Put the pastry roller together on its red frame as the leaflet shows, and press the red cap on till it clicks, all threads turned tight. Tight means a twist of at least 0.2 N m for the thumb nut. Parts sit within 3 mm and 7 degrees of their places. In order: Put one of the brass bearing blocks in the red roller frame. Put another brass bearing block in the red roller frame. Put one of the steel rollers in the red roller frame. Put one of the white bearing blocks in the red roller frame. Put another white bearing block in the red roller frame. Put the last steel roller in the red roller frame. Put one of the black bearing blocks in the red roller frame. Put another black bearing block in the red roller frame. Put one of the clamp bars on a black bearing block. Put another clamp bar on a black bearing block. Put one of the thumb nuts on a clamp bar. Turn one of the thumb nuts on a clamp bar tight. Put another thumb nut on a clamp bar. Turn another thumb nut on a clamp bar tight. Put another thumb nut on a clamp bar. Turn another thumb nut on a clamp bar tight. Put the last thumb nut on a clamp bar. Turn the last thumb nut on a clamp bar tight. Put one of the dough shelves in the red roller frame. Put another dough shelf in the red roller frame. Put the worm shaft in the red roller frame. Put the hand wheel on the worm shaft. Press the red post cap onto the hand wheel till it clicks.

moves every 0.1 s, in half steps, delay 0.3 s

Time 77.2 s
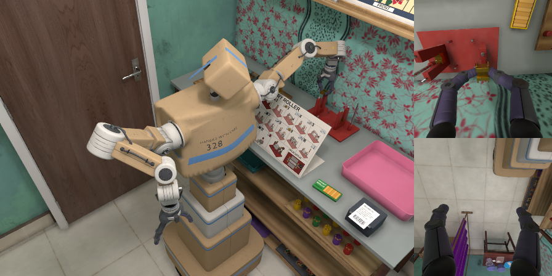C543 R465777424500600500580500560126t500426646i500574647e419681443 L658792651501600500441500581016t500516645i500484646e609710623

hold
L496498500500500500500
hold
hold
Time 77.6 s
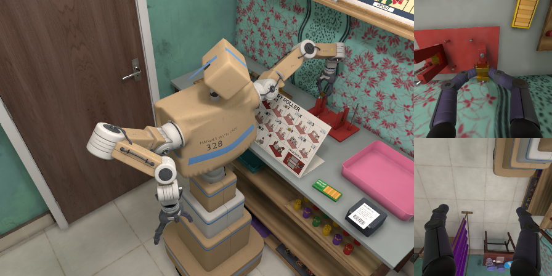C543 R465777424500600500580500560126t500426646i500574647e419681443 L658794651501600501441500581016t500516645i500484646e610711624

hold
hold
hold
L498496498
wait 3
L496504500498500500500
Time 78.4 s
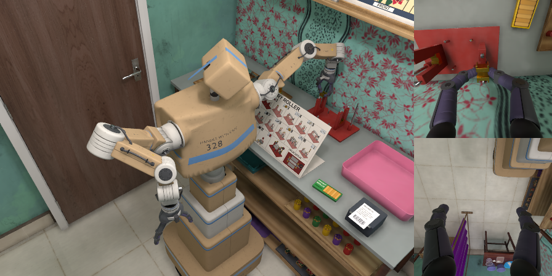C543 R465777424500600500580500560126t500426646i500574647e419681443 L658794651501600501441500581016t500516645i500484646e610711624

L498510502496500500500
L498512502
L498510502
L496506500
L496504500
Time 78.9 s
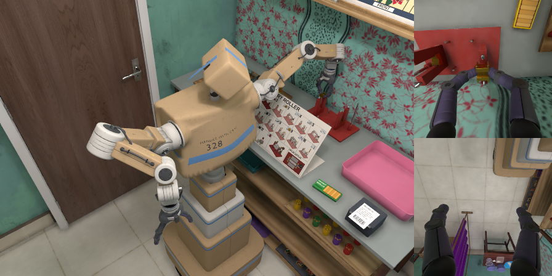C543 R465777424500600500580500560126t500426646i500574647e419681443 L658796651500600499441501581016t500516645i500484646e610713623

hold
hold
hold
L498512500
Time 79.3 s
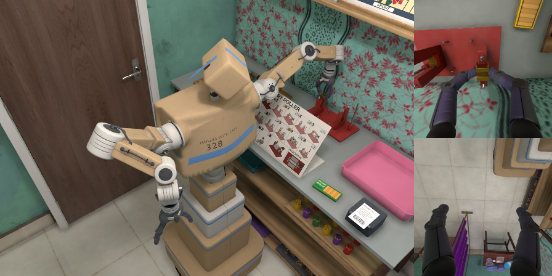C543 R465777424500600500580500560126t500426646i500574647e419681443 L658798651500600499441501581016t500516645i500484646e610714624

L498532500
L498546500
L496552500
L496552500
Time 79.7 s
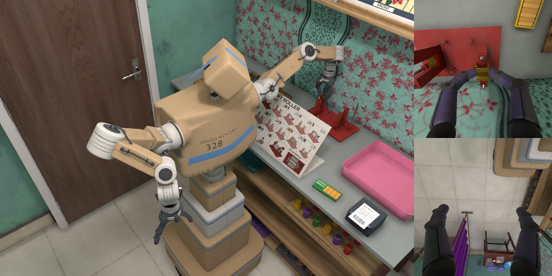C543 R465777424500600500580500560126t500426646i500574647e419681443 L658799651500600499441501581016t500516645i500484646e611715624

L498548500
L498534500
L498524498
L496514500500500498500
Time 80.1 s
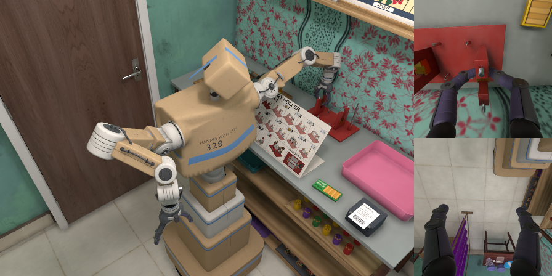C543 R465777424500600500580500560126t500426646i500574647e419681443 L658811651500600499441501581016t500516645i500484646e611721625

L498510500
hold
hold
hold
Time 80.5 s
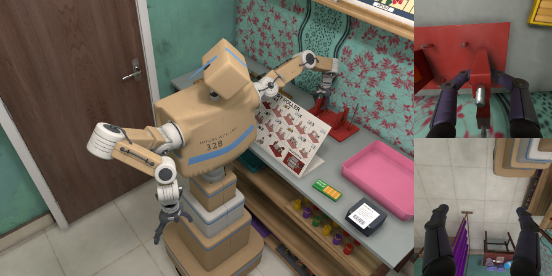C543 R465777424500600500580500560126t500426646i500574647e419681443 L658818651501600499441502581016t500516645i500484646e612725625

Lt500475488i500537479
Lt500491497i500514495
Lt500501500i500499500
Lt500503500i500497500
Lt500504500i500496500
Lt500510500i500489500
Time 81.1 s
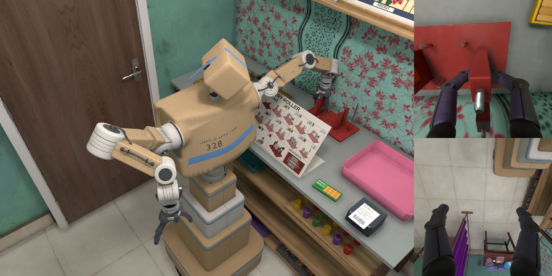C543 R464777424500600500580500560126t500426646i500574647e419681443 L658818651501600499441502581018t500517645i500483646e612725625

L496496500t500511500
Lt500506501i500493501
hold
hold
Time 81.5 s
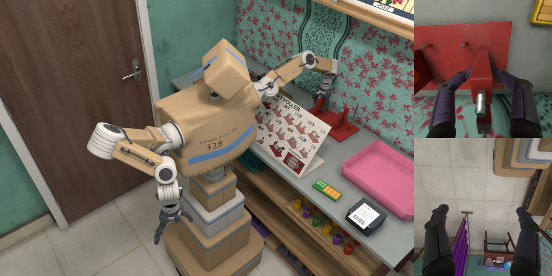C543 R465777424500600500580500560126t500426646i500574647e419681443 L658819651501600499441502581033t500525645i500476646e612725624

L498494502
L498476500
L496454500
L496422502
L496400504500502500500
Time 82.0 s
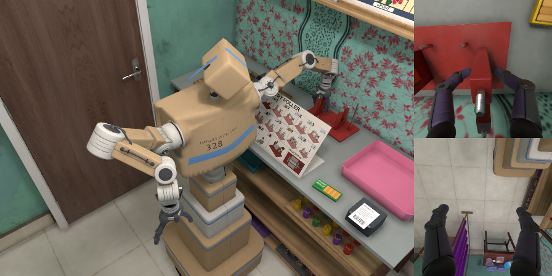C543 R465777424500600500580500560126t500426646i500574647e419681443 L658818651501600499441502581041t500529646i500471647e612725625

L487400507502512500500
L479414514502522498500
L468434526502534496500
L461458531504542496500
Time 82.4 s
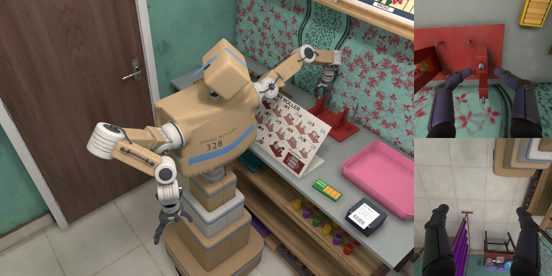C543 R465777424500600500580500560126t500426646i500574647e419681443 L658801651501600499442501582041t500529646i500471647e609714625

L466474529504538496500
L472484524504532496500
L483492513502518498500
hold
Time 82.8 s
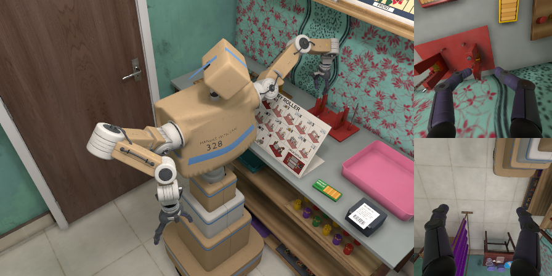C543 R464777424500600500580500560126t500426646i500574647e419681443 L652789657504600502466500594041t500529646i500471647e600704629

hold
hold
B498500500
B491498500
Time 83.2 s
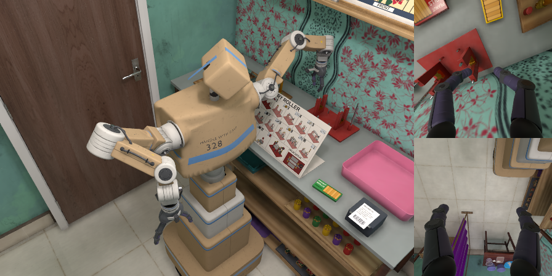C543 R465777424500600500580500560126t500426646i500574647e419681443 L649788659506600503476499597041t500529646i500471647e598703630

B482496500
B472495500
B462493500
B455491500
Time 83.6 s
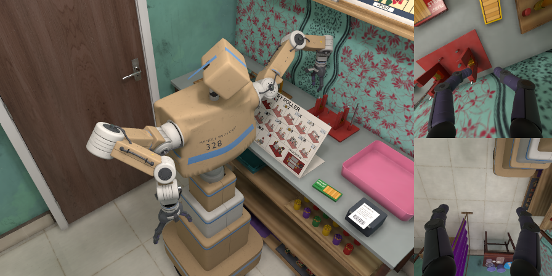C543 R462777426500600500580500560126t500426646i500574647e416681446 L647788661505600503476498597041t500529646i500471647e594703633

B448490500
B441488500
B437488500
B434487500
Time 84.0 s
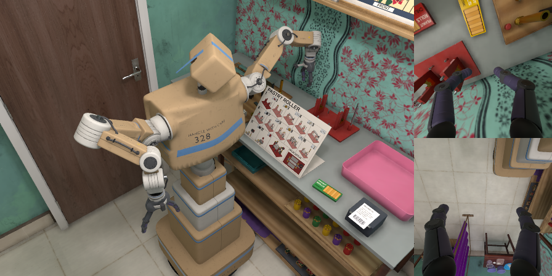C543 R447777439500600500580500560126t500426646i500574647e401681459 L632788675506600503476499597041t500529646i500471647e580703646

B432487500
B431487500
B433487500
B437487500
